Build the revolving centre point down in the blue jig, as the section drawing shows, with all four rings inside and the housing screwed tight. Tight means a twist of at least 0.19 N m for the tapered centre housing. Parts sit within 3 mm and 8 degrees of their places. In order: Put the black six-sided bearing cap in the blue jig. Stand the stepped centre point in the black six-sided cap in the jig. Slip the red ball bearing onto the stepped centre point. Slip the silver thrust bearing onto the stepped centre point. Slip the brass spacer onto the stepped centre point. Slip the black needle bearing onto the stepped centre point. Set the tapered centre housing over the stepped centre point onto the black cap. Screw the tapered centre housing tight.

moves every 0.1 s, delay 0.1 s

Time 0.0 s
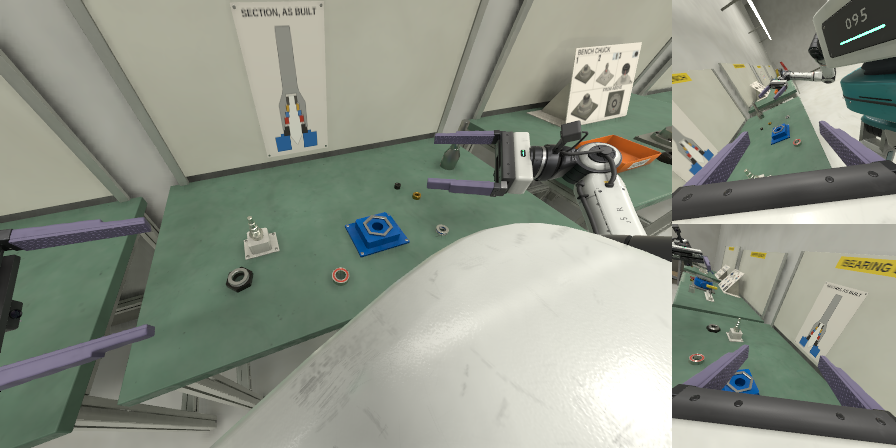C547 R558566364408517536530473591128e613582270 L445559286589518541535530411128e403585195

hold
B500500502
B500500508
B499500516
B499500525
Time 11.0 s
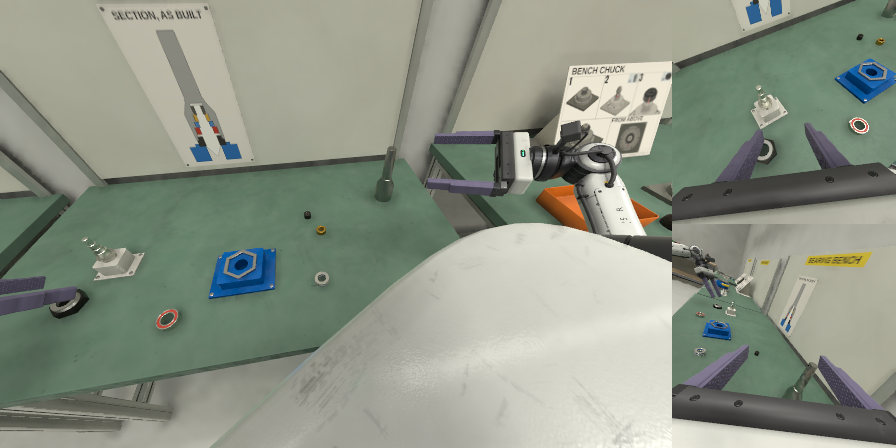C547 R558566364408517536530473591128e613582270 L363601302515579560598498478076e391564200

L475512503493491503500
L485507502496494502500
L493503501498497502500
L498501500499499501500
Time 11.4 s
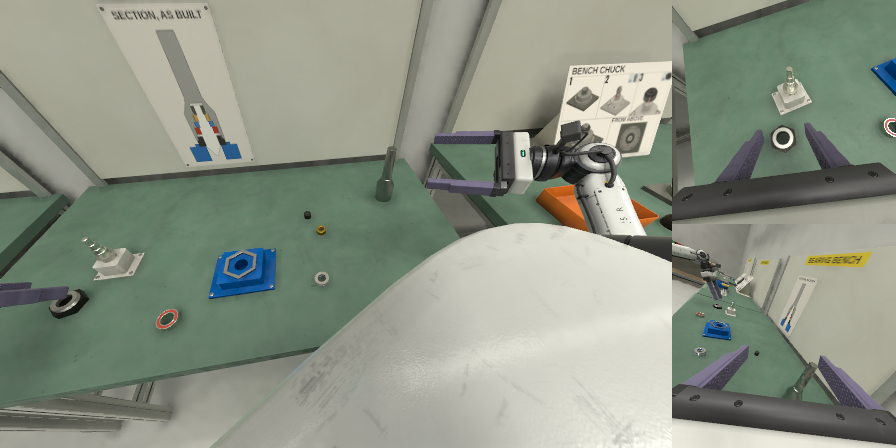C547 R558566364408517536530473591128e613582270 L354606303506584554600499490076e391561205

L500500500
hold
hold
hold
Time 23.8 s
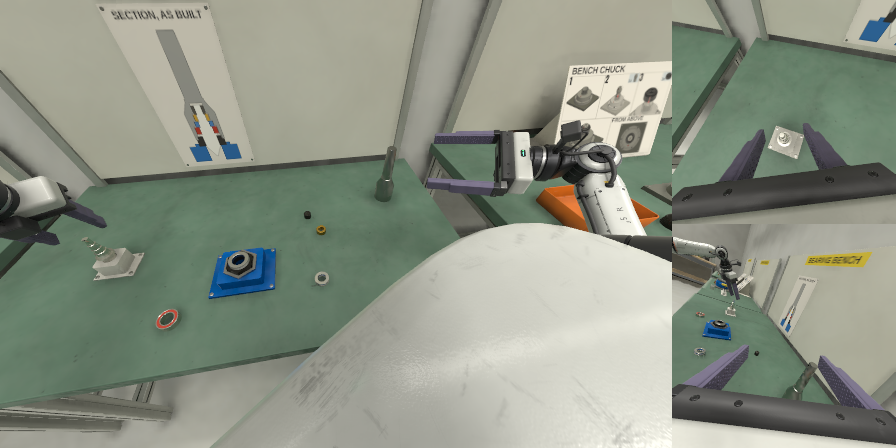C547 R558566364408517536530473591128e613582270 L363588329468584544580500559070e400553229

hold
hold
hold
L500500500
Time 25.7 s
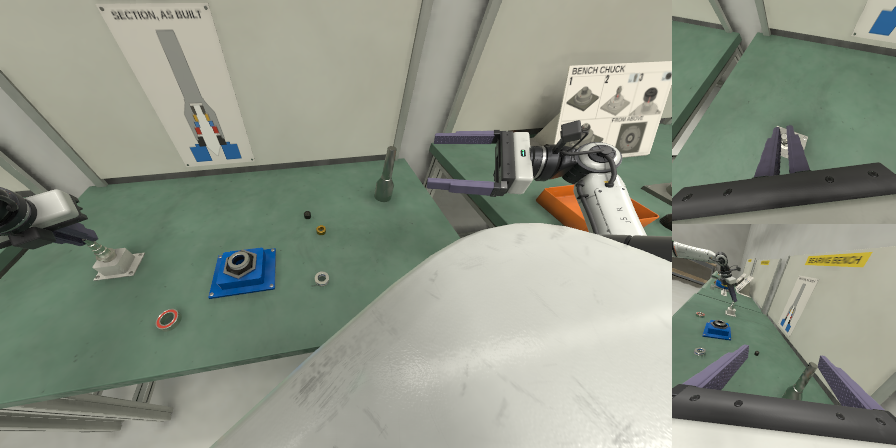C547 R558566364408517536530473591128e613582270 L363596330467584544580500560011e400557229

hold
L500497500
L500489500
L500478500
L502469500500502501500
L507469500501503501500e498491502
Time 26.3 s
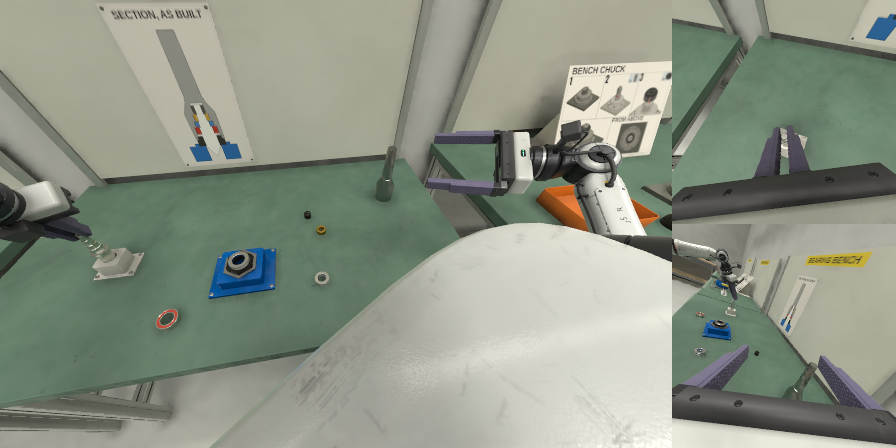C547 R558566364408517536530473591128e613582270 L363588330467584544581500559011e400553230

L517475500501504500500e500498501
L530483501500506500500e500501499
L544490501500508500500
L553494500500509500500
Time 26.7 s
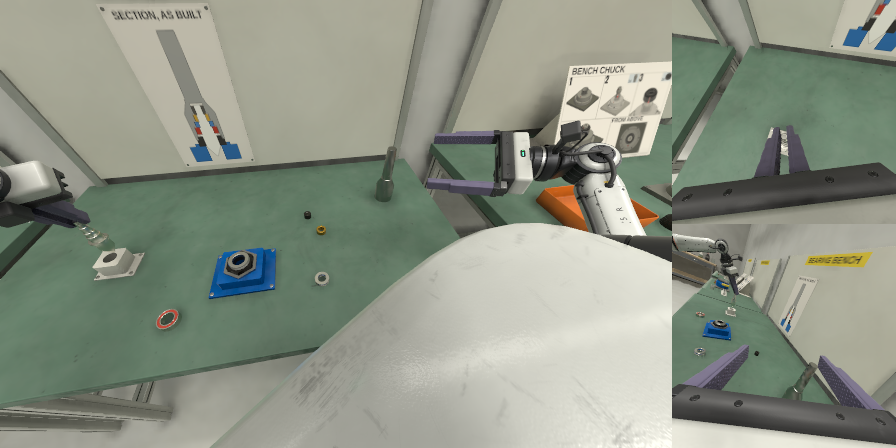C547 R558566364408517535530473591128e613582270 L375580330471584547585500552011e400553229

L557496500500509500500
L558496500500509500500
L558497500500509499500
L558497500500509499500
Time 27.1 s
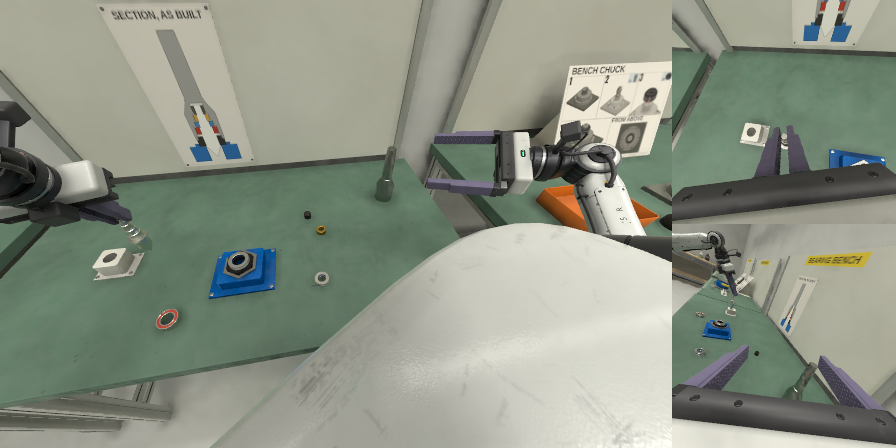C547 R558566364408517535530473591128e613582270 L400579330477583550592500540011e402557230

L558496500500509499500
L558495500500509500500e514505514
L558496500500509500500
L556496500500509500500
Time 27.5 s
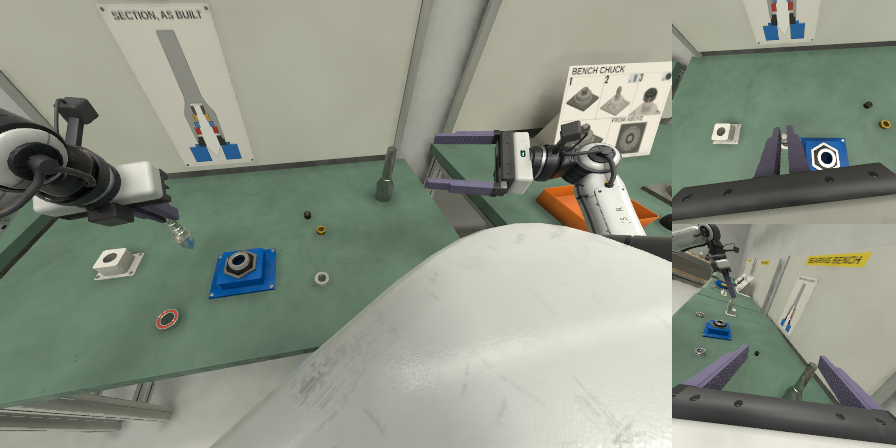C547 R558566364408517535530473591128e613582270 L425577330484583553596500528011e407559236

L553498499500509499500
L546500499500508499500e509496511
L531506500500506500500e503495505
L516512500500504500500
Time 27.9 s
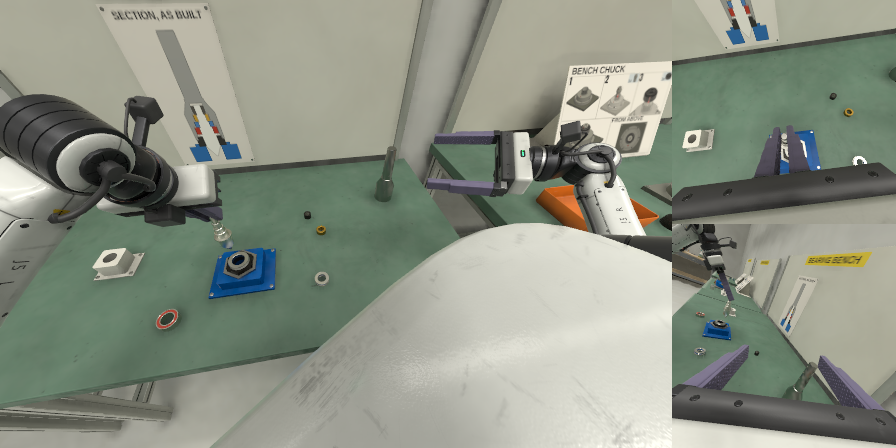C547 R558566364408517536530473591128e613582270 L444578330491583554599500516011e411558240

L506515500
L501516500
L500514499
L499515498
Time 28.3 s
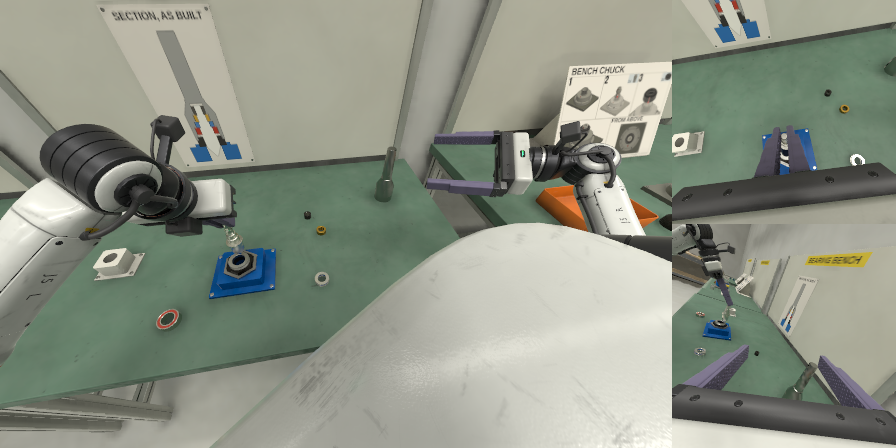C546 R558566364408517536530473591128e613582270 L446583330492583556599500515011e411561239

L499516499
L499514499
hold
hold
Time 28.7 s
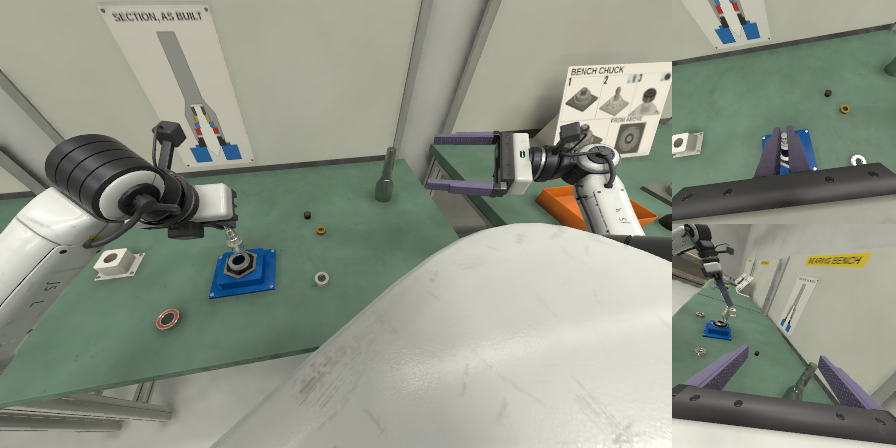C546 R558566364408517536530473591128e613582270 L446584330492582557599500515012e411562239

L499513496
L498514494
L498514493
L498514492
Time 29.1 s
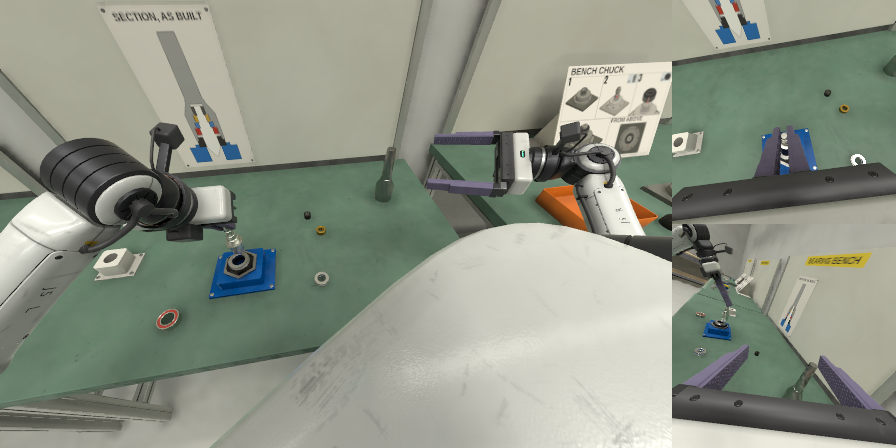C546 R558566364408517536530473591128e613582270 L446584329492582557599499515011e410562237

L498514492
L498514493
L498513493
L497514493
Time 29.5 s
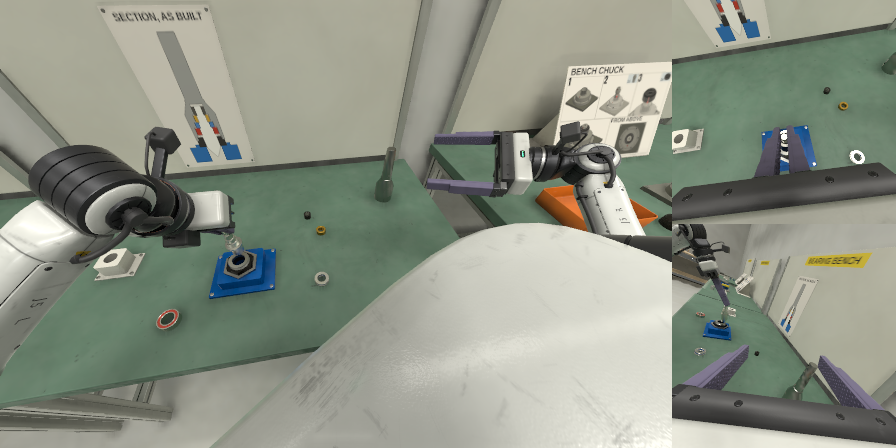C546 R558566364408517536530473591128e613582270 L446584326492582557599499514012e409563236

L497518495
L497522498
L497527499
L496532500
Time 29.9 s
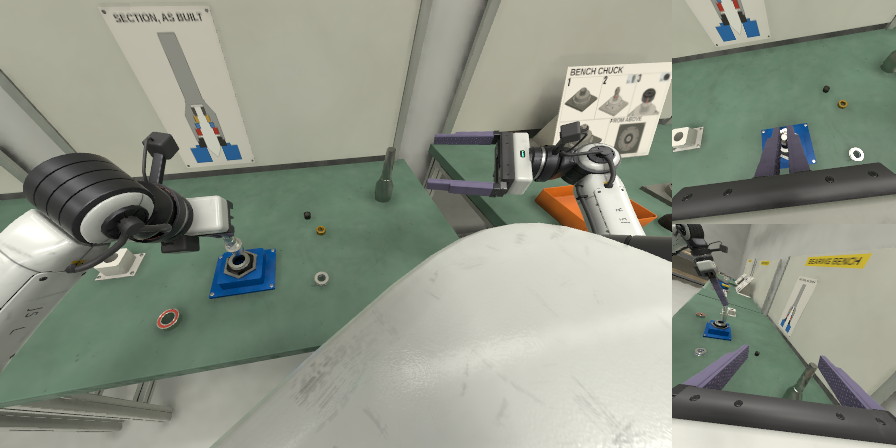C546 R557566364408517536530472591128e613582271 L446585326492581558599499514012e408564235

L496537500
L496543501
L496548501
L498503504499500500500
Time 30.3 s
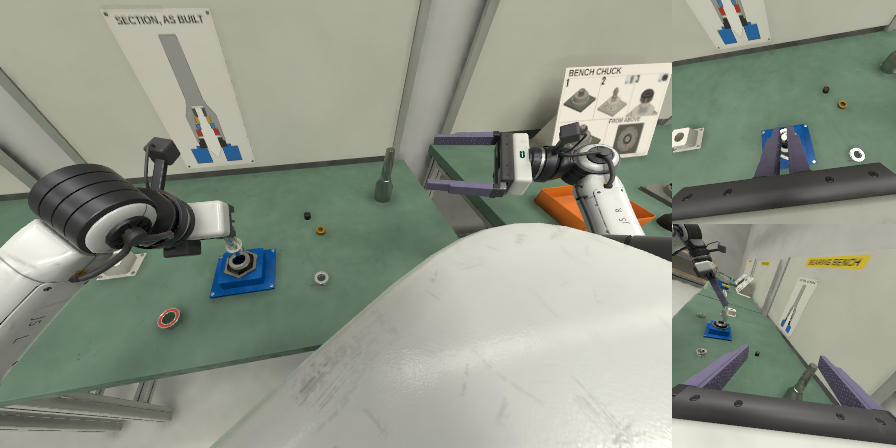C546 R557566364408517536530472591128e612582272 L446585326492579561599500514012e407566235

hold
hold
R501498498
hold
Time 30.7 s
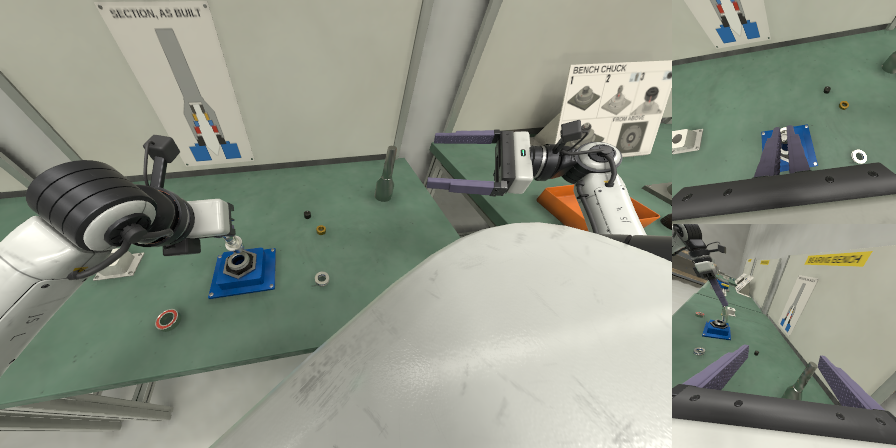C546 R558566364408517536530473591128e613582270 L446585325492580559599500514012e408564234

L500499500
L500496500
L500492499
L500490500499500500500
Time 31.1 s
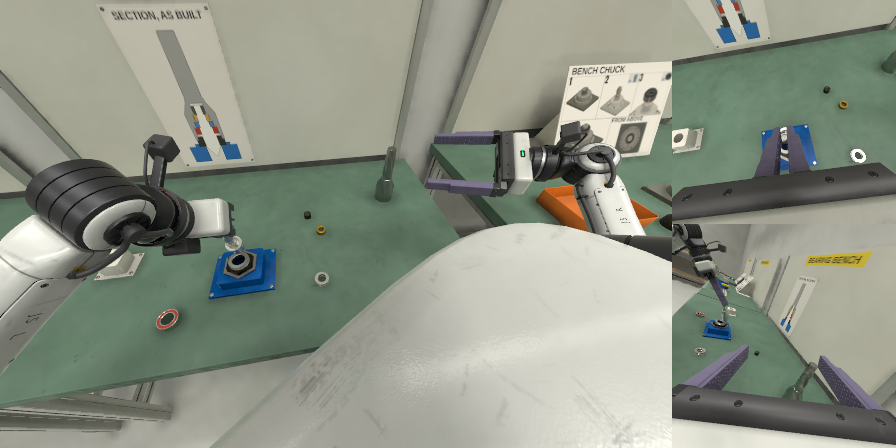C547 R558566364408517536530473591128e613582270 L446584325492580559599500514011e408564234

L500491500497500499500
L499493501494500499500
L498495501491500499500
L499497501488500499500
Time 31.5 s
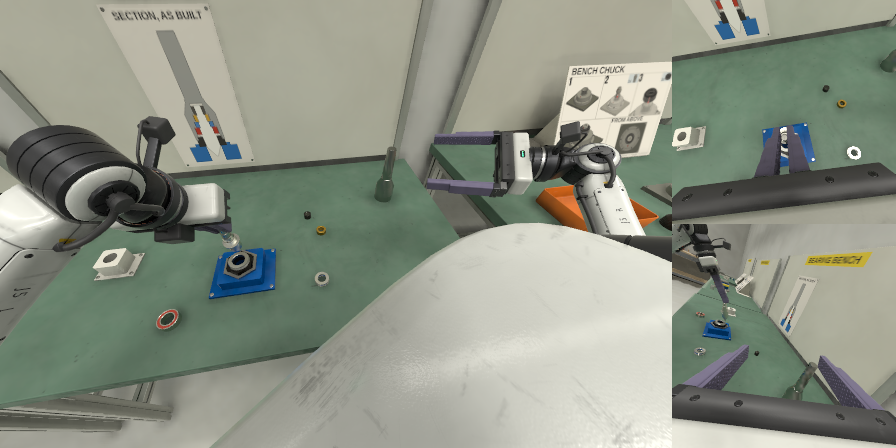C547 R558566364408517536530473591128e613582270 L446581325493586551599499514011e410559239

L499499500488500499500
L500502500489500499500e506483511
L500505500492500499500e503484508
L499507500495500499500e501491504
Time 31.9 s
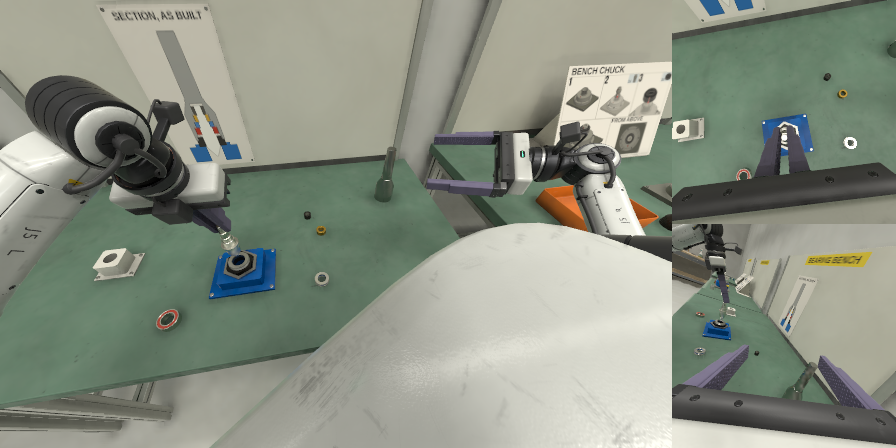C547 R558567364408517536530473591128e613582270 L446582325495593536599500514011e413552244

L499507500497500499500
hold
hold
hold
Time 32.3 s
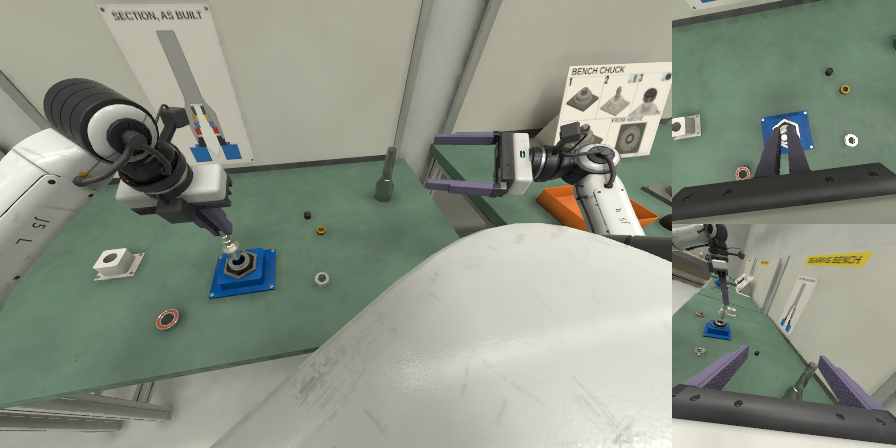C547 R558566364408517536530473591128e613582270 L446584326496594533599499514011e413551244

hold
L500500500
L500501500
L500502500
L500503500
